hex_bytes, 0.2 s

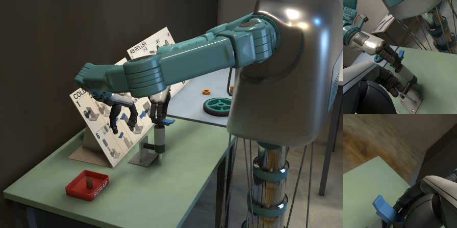R -41 702 1386, 0 100 0, -40 0 -92, 17, tips 15 30 124, 21 62 125, 4 63 125. L -160 679 1287, 0 100 0, -69 0 -72, 51, tips 15 -14 124, 21 -80 125, 4 -80 125. Base. Camera 886, 0 44 90, 100 1 0

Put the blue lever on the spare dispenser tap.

7FE7FE837800800800F857F47FA802800800800800800800800800800800800800768800800800800800800800800800800800800
